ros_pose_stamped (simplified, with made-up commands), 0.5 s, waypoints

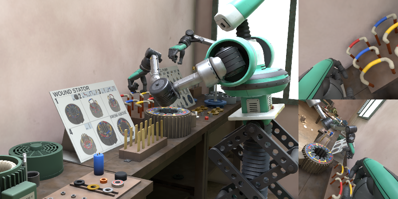R 509 -311 1063, 5 28 -96, 16 94 29, 12, tips 17 28 106, 17 66 108, 6 43 74, -10 40 66, -22 39 60. L 577 12 933, -7 2 -100, -100 0 7, 12, tips 17 -28 107, 18 -66 108, 6 -43 74, -10 -40 66, -22 -39 60. Base. Camera -332 1619 1250, 46 -87 -18, -88 -47 1
right_pose: {position: {x: 0.5090, y: -0.3109, z: 1.0632}, orientation: {x: 0.085, y: 0.986, z: 0.144, w: 0.015}}
right_gripper: {position: 0.0122}
right_thumb: {thumb_x: 0.0172, thumb_y: 0.0276, thumb_z: 0.1063}
right_index: {index_x: 0.0173, index_y: 0.0663, index_z: 0.1077}
right_middle: {middle_x: 0.0061, middle_y: 0.0434, middle_z: 0.0742}
right_ring: {ring_x: -0.0099, ring_y: 0.0400, ring_z: 0.0660}
right_little: {little_x: -0.0216, little_y: 0.0392, little_z: 0.0600}
left_pose: {position: {x: 0.5773, y: 0.0118, z: 0.9327}, orientation: {x: 0.707, y: -0.707, z: -0.032, w: 0.018}}
left_gripper: {position: 0.0121}
left_thumb: {thumb_x: 0.0174, thumb_y: -0.0277, thumb_z: 0.1067}
left_index: {index_x: 0.0177, index_y: -0.0662, index_z: 0.1080}
left_middle: {middle_x: 0.0061, middle_y: -0.0434, middle_z: 0.0742}
left_ring: {ring_x: -0.0099, ring_y: -0.0402, ring_z: 0.0663}
left_little: {little_x: -0.0215, little_y: -0.0392, little_z: 0.0601}
base: {forward: 0.0000, left: 0.0000, turn_left: 0.000}

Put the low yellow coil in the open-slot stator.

right_pose: {position: {x: 0.5087, y: -0.3108, z: 1.0634}, orientation: {x: 0.085, y: 0.986, z: 0.145, w: 0.015}}
right_gripper: {position: 0.0125}
right_thumb: {thumb_x: 0.0172, thumb_y: 0.0279, thumb_z: 0.1066}
right_index: {index_x: 0.0177, index_y: 0.0663, index_z: 0.1075}
right_middle: {middle_x: 0.0061, middle_y: 0.0434, middle_z: 0.0743}
right_ring: {ring_x: -0.0099, ring_y: 0.0400, ring_z: 0.0656}
right_little: {little_x: -0.0215, little_y: 0.0392, little_z: 0.0592}
left_pose: {position: {x: 0.6201, y: -0.0596, z: 0.9034}, orientation: {x: 0.706, y: -0.707, z: -0.029, w: 0.022}}
left_gripper: {position: 0.0119}
left_thumb: {thumb_x: 0.0180, thumb_y: -0.0279, thumb_z: 0.1068}
left_index: {index_x: 0.0177, index_y: -0.0663, index_z: 0.1080}
left_middle: {middle_x: 0.0061, middle_y: -0.0434, middle_z: 0.0743}
left_little: {little_x: -0.0213, little_y: -0.0392, little_z: 0.0602}
base: {forward: -0.0001, left: 0.0000, turn_left: 0.000}
